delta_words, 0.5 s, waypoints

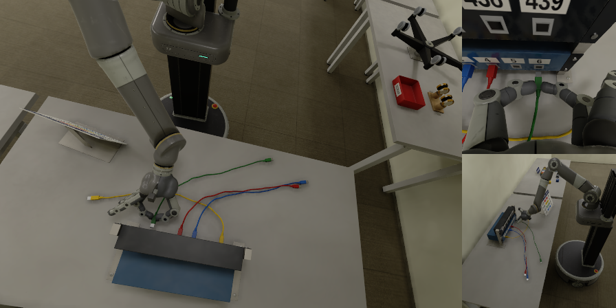R -127 760 85, -15 68 -72, -98 0 20, 6, tips 0 -17 158, 30 125 157, 0 13 160, -30 122 160. Base. Camera 820, 16 90 41, 98 -18 0

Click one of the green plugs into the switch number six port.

R left 2 near 10 tipaway 0 close 6t500516490i500503497m500475483r500503497
